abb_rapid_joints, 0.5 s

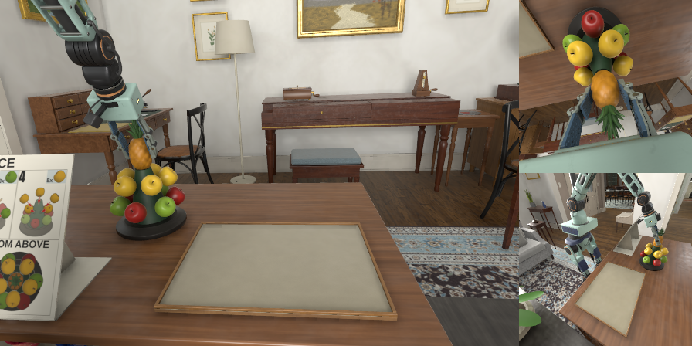R joints -7 37 -2 99 5 14 -5, 679 66 215, 50 6 -86, -10 99 1, 55. Torso joints 423. Base. Camera -77 -361 417, 93 14 -33, 14 -99 -5
MoveAbsJ [-6.8,37.0,-1.6,99.0,5.5,13.9,-5.0], vmax, fine, tool0;
g_MoveTo 54.6;
Set_torso [423.1];
Set_base [0.0,0.0,0.0];

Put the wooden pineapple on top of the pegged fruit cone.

MoveAbsJ [-6.8,36.9,-1.6,99.1,5.5,13.8,-5.0], vmax, fine, tool0;
g_MoveTo 67.7;
